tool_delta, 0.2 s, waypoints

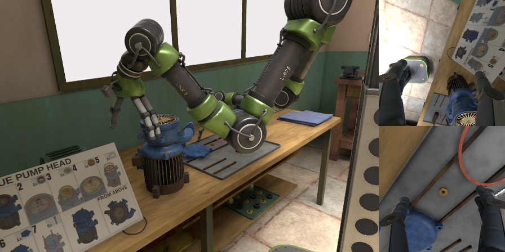R 101 547 1431, 4 100 0, 100 -4 3, 126, tips 0 -74 146, 12 73 147, -12 73 147. L -159 222 676, 0 100 0, -84 0 54, 126, tips 0 75 145, 12 -74 147, -12 -74 147. Base. Camera 592, -1 31 95, 100 4 0

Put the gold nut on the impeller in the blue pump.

R500500500500500500483t500511500i500489500m500490500 L500500500500500500500 B500500500
